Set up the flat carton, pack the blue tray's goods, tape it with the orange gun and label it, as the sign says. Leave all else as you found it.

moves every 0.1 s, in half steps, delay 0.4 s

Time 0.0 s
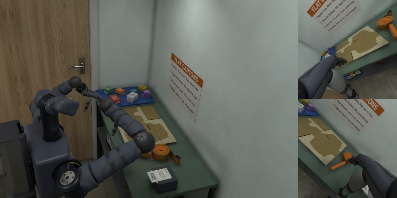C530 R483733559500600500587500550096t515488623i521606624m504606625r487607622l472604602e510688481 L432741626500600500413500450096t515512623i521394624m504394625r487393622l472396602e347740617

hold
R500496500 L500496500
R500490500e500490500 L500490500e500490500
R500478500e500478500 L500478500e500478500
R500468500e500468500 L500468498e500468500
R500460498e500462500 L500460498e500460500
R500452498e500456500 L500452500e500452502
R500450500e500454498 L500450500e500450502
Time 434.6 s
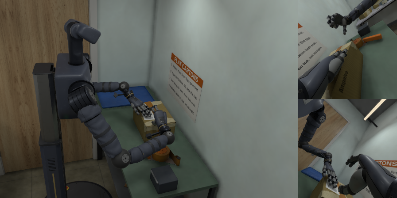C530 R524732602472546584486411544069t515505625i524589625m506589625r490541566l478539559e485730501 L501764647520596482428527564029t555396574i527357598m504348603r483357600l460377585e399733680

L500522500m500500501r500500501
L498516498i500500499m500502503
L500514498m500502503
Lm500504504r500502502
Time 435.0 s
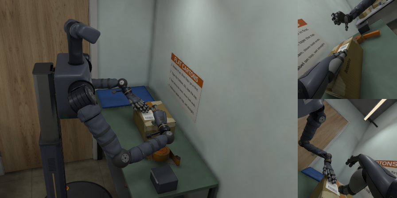C530 R524732602472546584486411544069t515505625i524589625m506589625r490541566l478539559e485730501 L498765657520596482428527564030t555396575i527356597m504346600r482355597l460377585e394729684

hold
Lm500504505
Lm500505505r500502503
Li500501500m500505506r500503503
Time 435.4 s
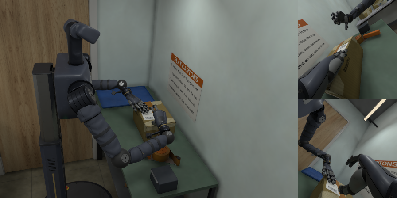C530 R524732602472546584486411544069t515505625i524589625m506589625r490541566l478539559e485730501 L498766657522596481428529564032t555396574i527355596m504344599r482353596l460377585e394730683

L498504500i501501500
L496474509i501501500m500505506r500503503
L492442522i501500498m500506506
L486426542m500502502r500500501
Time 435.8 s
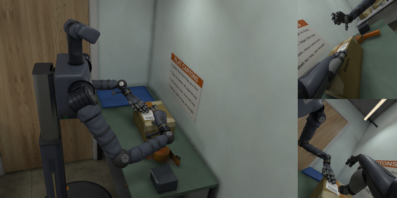C530 R524732602472546584486411544069t515505625i524589625m506589625r490541566l478539559e485730501 L498766657522596481429529564031t555396574i527355596m504344599r482354596l460377585e394730683

L479430559503500504500i500497496m500498498r500499499
L476434566503500504500m500497497
L478436567503500504500
L478438567503500504500m500499499r500499499
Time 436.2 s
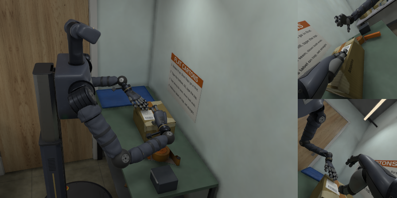C530 R524732602472546584486411544069t515505625i524589625m506589625r490541566l478539559e485730501 L497758660520596482428527564027t555396574i527358599m504350605r482357599l460377585e393727686

L480442563
L487464539
L494488513i500498498
Li500497496
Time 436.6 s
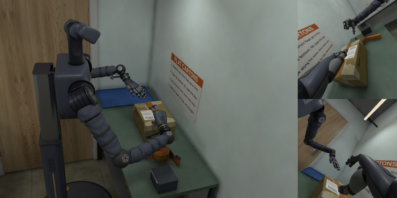C530 R524732602472546584486411544069t515505625i524589625m506589625r490541566l478539559e485730501 L492744675518597484428524564029t555396574i527358599m504347603r482356598l460377585e390718694

L502500500i500498497
Li500498497
L500500500
Li500498497
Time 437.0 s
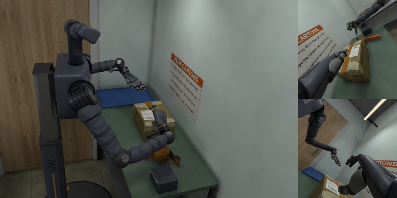C530 R524732602472546584486411544069t515505625i524589625m506589625r490541566l478539559e485730501 L489738682518597484427524565029t555396574i527357598m504347602r482355597l460377585e389713697

Li500498498
Li500497496
Li500498497
Li500498497
hold
Li500498497
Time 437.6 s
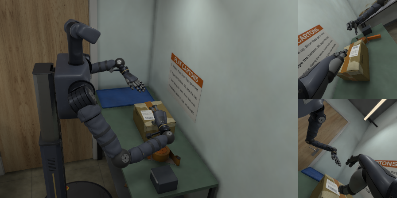C530 R524732602472546584486411544069t515505625i524589625m506589625r490541566l478539559e485730501 L489738682517597484427523565029t555396574i527358599m504347602r482355597l460377585e389713698

hold
hold
Li501497496
hold
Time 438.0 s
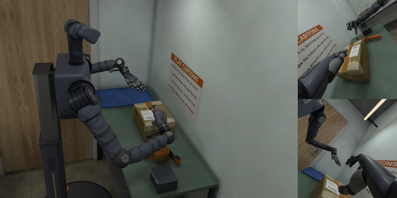C530 R524732602472546584486411544069t515505625i524589625m506589625r490541566l478539559e485730501 L489738682517597484427523565029t555396574i526358599m504347602r482355597l460377585e389713698

hold
Li500498498
hold
Li500498497
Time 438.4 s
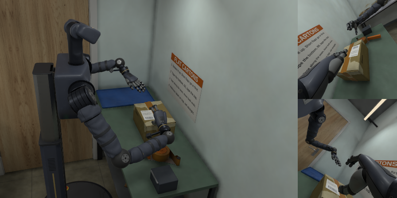C530 R524732602472546584486411544069t515505625i524589625m506589625r490541566l478539559e485730501 L489738682517597484427523565029t555396574i526358599m504347602r482355597l460377585e389713698

Li500498497
Li500499498
Li500501501
done
